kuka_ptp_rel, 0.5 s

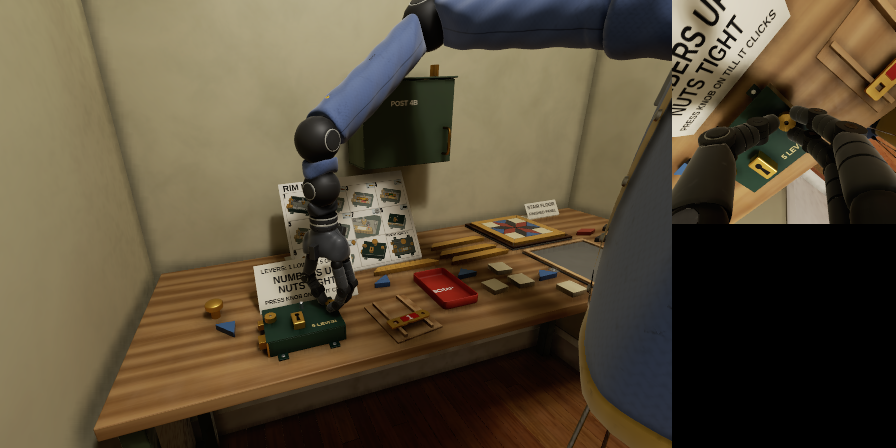R joints 102 18 -126 113 -57 -2 -10, 641 -32 65, 0 -1 -100, -98 -19 0, 11, tips 0 -17 175, 15 16 177, -15 15 177. Torso joints 723. Base. Camera 160 427 484, 66 -68 -34, -73 -68 -5

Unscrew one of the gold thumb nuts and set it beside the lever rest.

PTP_REL {A1 3.87, A2 -2.92, A3 -5.43, A4 0.61, A5 5.86, A6 1.67, A7 -51.00}
GRIP(0.0)
SET_torso({t1 -1.3})
